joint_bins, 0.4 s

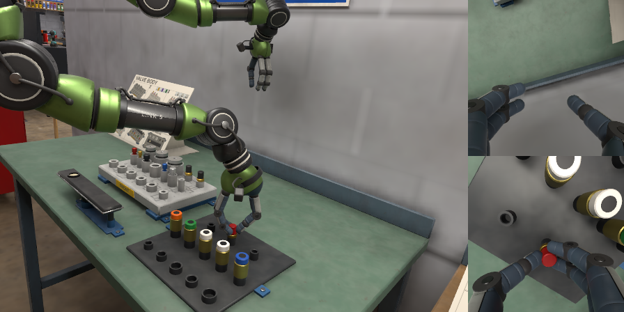R joints -11 13 68 -20 -48 -146, 587 -147 45, -5 1 -100, -97 23 5, 6, tips 0 -12 143, 12 10 145, -12 13 146. L joints 1 54 43 -40 -101 -88, 744 301 312, 0 0 -100, -17 99 0, 53, tips 0 36 146, 12 -34 147, -12 -34 147. Torso joints 837. Base. Camera 400 -798 440, 24 92 -32, 97 -23 9

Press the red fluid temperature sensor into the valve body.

115 115 164 124 103 135 0 128 128 128 128 128 128 128 128 128 128 128 129 128 128 128 108 128 128 128 128 128 128 128 128 128 128 128 128 128
